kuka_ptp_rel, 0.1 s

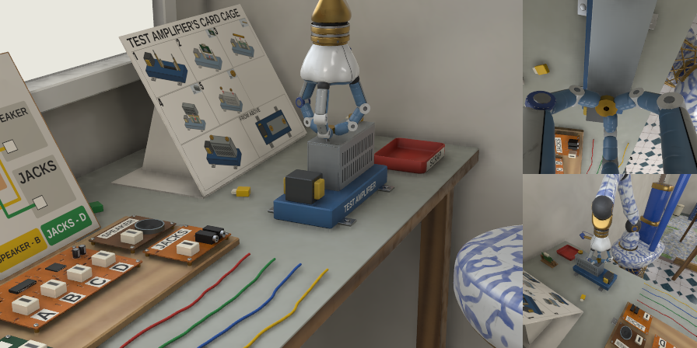R joints 37 24 69 107 -25 66 -138, 447 128 119, 1 0 -100, -100 3 -1, 18, tips 0 -22 133, 13 7 132, -12 8 132. Torso joints 408. Camera -462 1105 503, 70 -64 -32, -68 -73 -2

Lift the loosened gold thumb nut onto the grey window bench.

PTP_REL {A1 -0.24, A2 -1.45, A3 -1.15, A4 -0.47, A5 1.77, A6 0.46, A7 4.90}
GRIP(3.0)
SET_middle({middle_x -1.1, middle_y -0.8, middle_z 0.8})
